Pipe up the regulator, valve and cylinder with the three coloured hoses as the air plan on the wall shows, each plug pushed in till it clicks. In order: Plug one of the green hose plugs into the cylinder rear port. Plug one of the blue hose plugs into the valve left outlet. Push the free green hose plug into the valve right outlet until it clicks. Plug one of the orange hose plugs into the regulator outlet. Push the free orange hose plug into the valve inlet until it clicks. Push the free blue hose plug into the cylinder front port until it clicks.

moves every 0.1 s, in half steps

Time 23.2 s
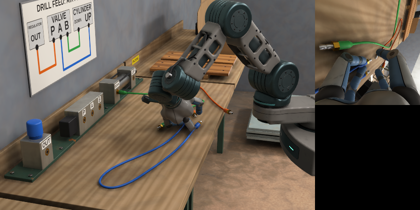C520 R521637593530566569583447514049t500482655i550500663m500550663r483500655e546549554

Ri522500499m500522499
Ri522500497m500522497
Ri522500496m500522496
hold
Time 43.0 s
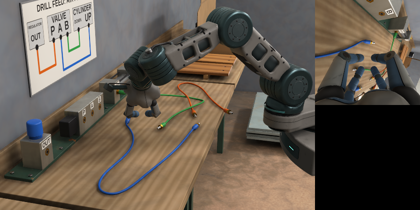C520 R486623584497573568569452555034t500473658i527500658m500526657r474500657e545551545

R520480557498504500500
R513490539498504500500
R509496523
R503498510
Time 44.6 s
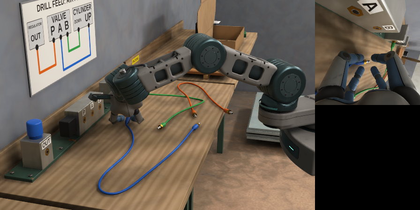C520 R473634600500566575571447547034t500473658i527500658m500526657r474500657e529571549

R500516500
R500510500
hold
hold
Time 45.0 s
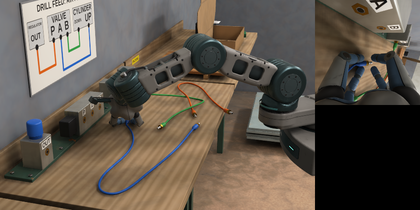C520 R473636600500566575571447547033t500474657i527500658m500526657r474500657e529571549

R500504500t500505500i494500500m500494500r505500500
Ri495500500m500495500r504500500
R500504502t500513494i479500490m500479490r520500491
R500504502t500523486i464500476m500465476r535500477
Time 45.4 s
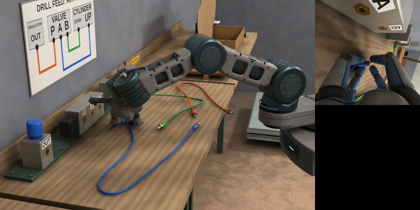C520 R473636600500566575571447547020t500479657i519500656m500518656r479500656e529571549

Rt500520488i472500481m500472481r530500480
Rt500514493i489500493m500489493r521500487
R500500500t500516491i485500490m500485490r526500484
Rt500520489i481500487m500481487r530500480
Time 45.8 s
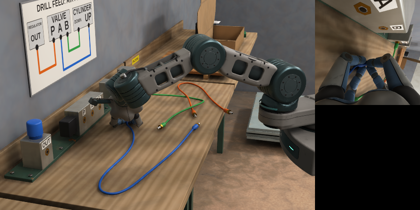C520 R473637600500566575571447547009t500481655i509500651m500509650r482500655e529572549

Rt500520488i480500486
R500502500
hold
hold
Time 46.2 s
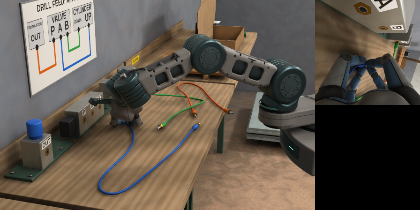C520 R473637600500566575571447547009t500481655i509500650m500509650r482500655e529572549

R500504500t500522486i477500482m500477482r534500475
Rt500525484i473500478m500473478r538500471
Rt500528481i470500474m500470474r541500466
R500504500
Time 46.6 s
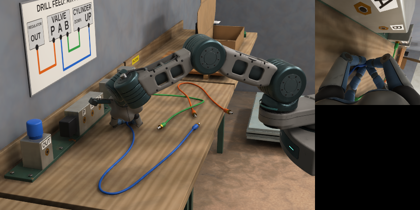C520 R473637600500566575571447547008t500482655i508500650m500508650r482500655e529572549

hold
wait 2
Rt500526484i514500506m500514506
Ri515500506m500515506
Ri520500508m500520508
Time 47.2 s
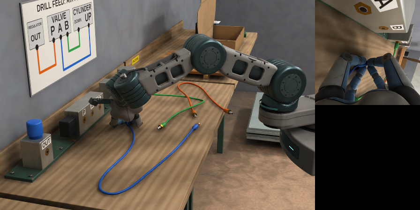C520 R473637600500566575571447547012t500482655i512500652m500512652r483500655e529572549

Ri520500507m500520507
Ri521500505m500521505
Ri521500504m500521504
Ri522500503m500522503
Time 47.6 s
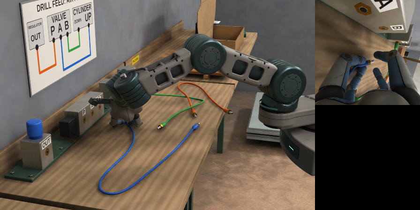C520 R473637600499566575571447547041t500481655i540500661m500540661r484500654e529572549

Ri522500501m500522501r539500468
Rt500528483i522500500m500522500r538500469
Ri522500498m500522498
Rt500528482i522500496m500522496
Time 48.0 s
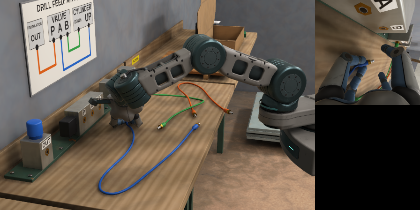C520 R473637600499566575571447547068t500481656i567500662m500567662r484500654e529572549

Rt500529482i522500495m500522495r537500470
hold
R502502500
R500496500500498498500
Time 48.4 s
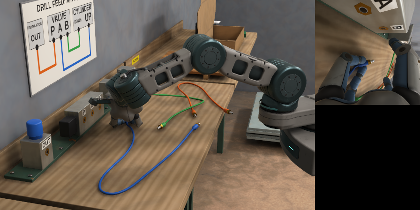C520 R473637600499566575571447547088t500481656i588500658m500588657r484500654e529571549

R500486500498492498500
R500476498496482500500
R503468492490466499500
R505466486486454497500
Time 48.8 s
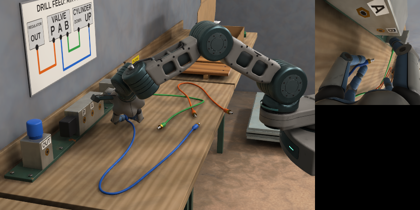C520 R473633599490568572563448558091t500479657i589500657m500589657r488500652e536559551

R505470480484448497500
R504474476484444495500e584420528
R502478474484444493500
R500482472485446491500
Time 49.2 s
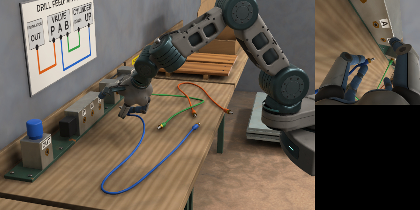C520 R473627594466576556532454583091t500478657i589500657m500589657r489500652e553542556

R496488474485446489500
R490492473487444487500
R486496473489444487500
R480500477489446487500
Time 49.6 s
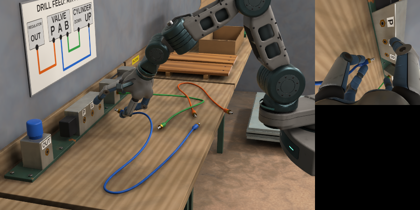C520 R471625588456583535497460592091t500478657i589500657m500589657r489500652e561536565

R475502486491446485500
R472506494493446485500
R476506500495458488500
R480506505497474492500
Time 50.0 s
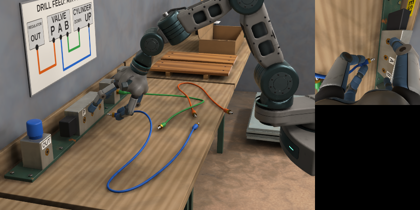C520 R466626584456589512456467584091t500478657i589500657m500589657r489500652e559536573

R486504503
R492504503
hold
hold
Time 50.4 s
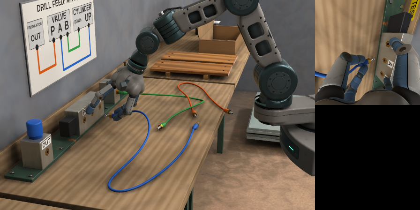C520 R463627584456590509452469582091t500478657i589500657m500589657r489500652e557537575

hold
hold
hold
R500500502
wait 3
Ri511500496m500513495
Ri521500490m500521490
R500500500500498500500i520500490
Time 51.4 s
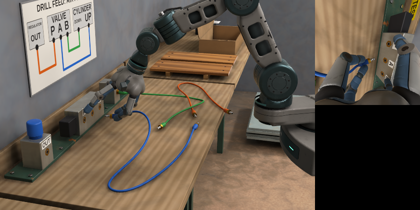C520 R464627584457590509452469582096t500478657i602500652m500594655r489500652e557537575

R496498504500498500500i520500488m500520490
Ri515500490m500520489
R494496506i511500492m500520489
Ri508500494
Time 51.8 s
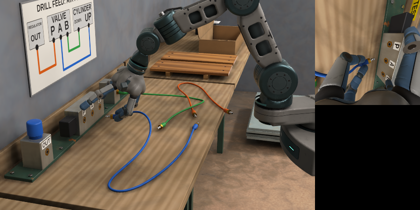C520 R464627584457590509452469582100t500478657i620500640m500597653r489500652e557537575

Ri506500495
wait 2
Ri504500497m500515491
Rm500518490
hold
Rm500517491
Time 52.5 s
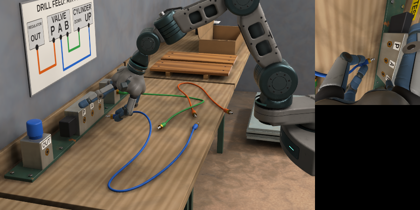C520 R465627584457590509452469582101t500478657i626500636m500598653r489500652e557537575

hold
Rm500517490
hold
hold
hold
Rm500514492
Rm500516491
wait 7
R494496506500500502500
R494496506500504502500
R493496510502512502500
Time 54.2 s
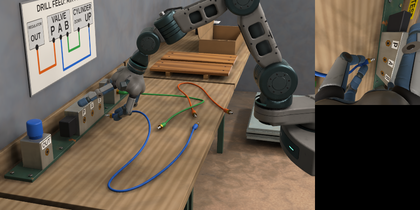C520 R464627584456589509454469583108t500478657i627500636m500606649r489500652e557537575

R498498506502518502500m500507496
R498498502502522502500
R498498502500522502500
R498498500500516502500
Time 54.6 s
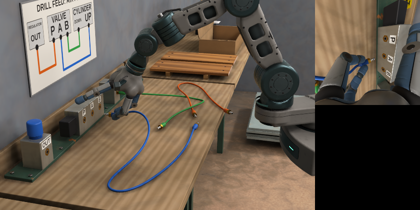C520 R463627586457589516466468588119t500478657i627500636m500616643r489500652e556538572

R498498502502510502500
hold
R500500500500502500500
hold
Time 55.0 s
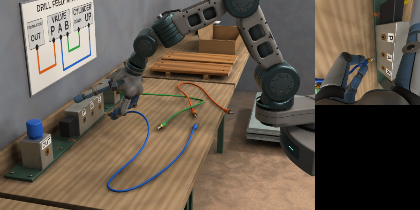C520 R463626586457588519473467590119t500478657i627500636m500616643r489500652e556538571

hold
hold
R496500502
R492500503
R488500503
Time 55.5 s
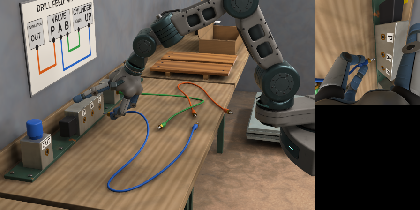C520 R462626586457588519473467590119t500478657i627500636m500616643r489500652e555538571

R488498503500502498500
R490498503
R490498503
R488498503498500500500
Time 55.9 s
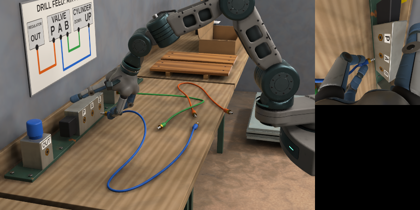C520 R460626587458589520473467591119t500478657i627500636m500616643r489500652e552540571

R488498501
R490500503
R490500503500502500500
R488498503500502498500
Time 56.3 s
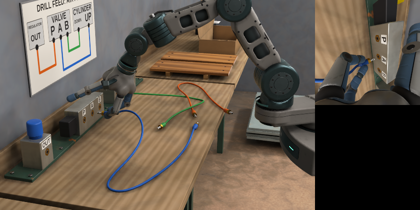C520 R457626588459589520474468591119t500478657i627500636m500616643r489500652e550541572

R488498501
R490500503
R490498503
R490498503
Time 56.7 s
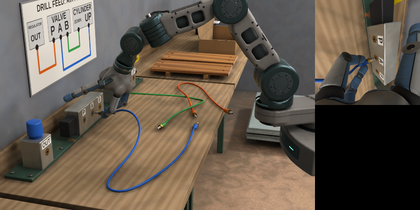C520 R455626588459589520474468591119t500478657i627500636m500616643r489500652e548542572

R492502503
R493506508
R493506508
R495506508
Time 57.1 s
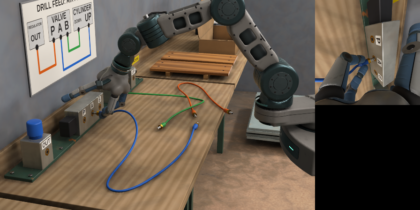C520 R453627589459589520474468591119t500478657i627500636m500616643r489500652e547543573

R498506506
R498506506
R494502504
R490498503
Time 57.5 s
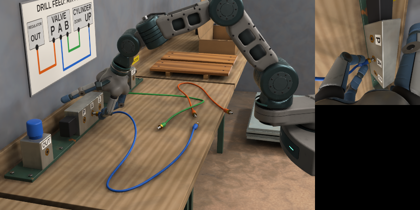C520 R453628590459589520474468591119t500478657i627500636m500616643r489500651e546544573

R492498501
R492496499500502500500
R500502502500500500500
hold
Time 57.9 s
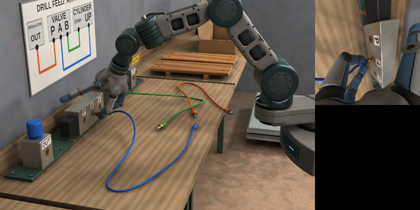C520 R452627590460590520474468591119t500478657i627500636m500616643r489500652e545545573

hold
R498500500
hold
hold
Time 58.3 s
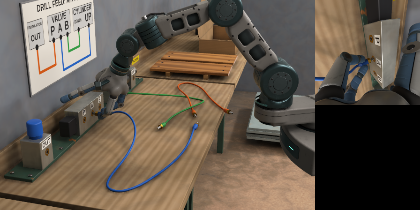C520 R452628590460589520474468591120t500478657i627500636m500616643r489500651e545544573

R488500505500502500500
R479500509
R475500512
R475500512
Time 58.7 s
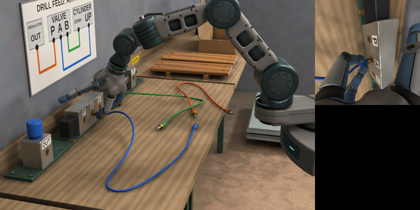C520 R451628591461590520474469591120t500478657i627500636m500616643r489500651e543546574

R469498514
R467500516
R469500516500502504500
R469500518
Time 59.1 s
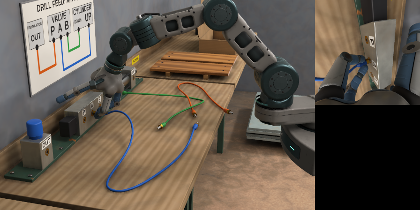C520 R449627591462591519473470591120t500478657i627500636m500616643r489500651e541548574

R471500518
hold
R481500515
R485500511
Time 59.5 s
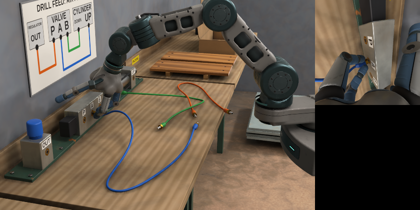C520 R448627591462590519473470591120t500478657i627500636m500616643r490500651e541548575

R487500511
R485500511
R485500511
hold
Rt500514492r514500489
Rt500484498r492500499
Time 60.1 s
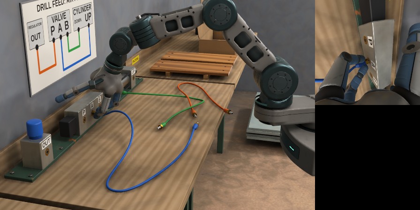C520 R448627591461590519474469592120t500477657i627500636m500616643r489500651e541548574

Rt500487496
Rt500487496r492500499
Rt500481498r491500499
R500500494t500490503m500501499r488500502
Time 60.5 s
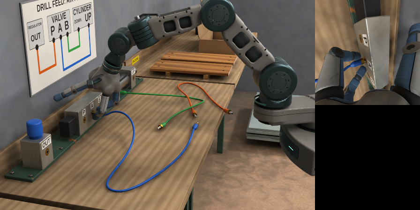C520 R446627593460590520475469592139t500458653i627500636m500616643r481500649e541548575

R500500496t500499504m500505496r491500505
Rt500506504m500506496r499500504
Rm500506496r503500503
Rm500506496r502500503
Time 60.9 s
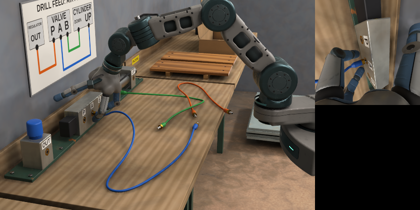C520 R447627593460589520475468592145t500458658i627500636m500622639r475500653e541548575

Rt500501500m500504497r499500503
R500500502r498500503
hold
Rm500501499
hold
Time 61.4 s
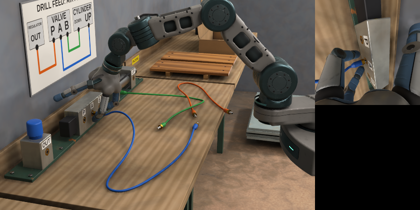C520 R446627593460589520475468592148t500459658i627500636m500626636r474500657e541548575

R504500498502498502500t500512500i455500522m500456521
R512498495502498506500
R523498489505496512500t500512500
R535502482507490518500t500500499i480500503m500474506
